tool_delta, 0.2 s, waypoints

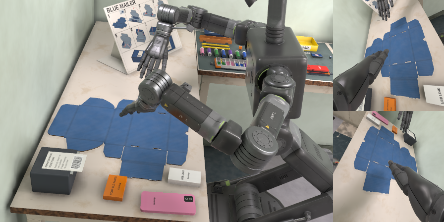R 40 761 1449, 5 99 14, -39 15 -91, 27, tips 55 104 75, 27 141 100, 5 151 106, -17 145 98, -40 123 85. L 2 746 1010, 4 99 -13, 38 -13 -91, 30, tips 56 -104 74, 27 -144 97, 5 -153 101, -18 -145 97, -39 -120 88. Base. Camera 1694, 5 55 83, 100 -9 0

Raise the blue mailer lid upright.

R501509521501501498501t500500500i500502497m500503496r500500500l501499501 L487534521498499513499t500500500i500500500m500500500r500501501l500498496 B500500500
